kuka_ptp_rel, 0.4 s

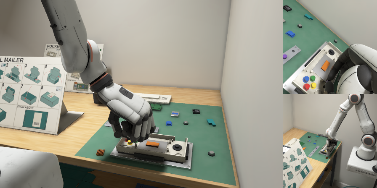R joints 7 24 137 117 -40 -22, 444 -156 851, 2 7 -100, 6 -100 -7, 0, tips 24 53 155, 26 79 157, 9 62 100, -14 58 89, -30 56 81. Torso joints 595. Base. Camera -42 -303 1199, 91 21 -36, 21 -98 -4

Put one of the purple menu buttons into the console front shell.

PTP_REL {A1 -0.62, A2 4.02, A3 -1.63, A4 1.82, A5 -0.94, A6 4.77}
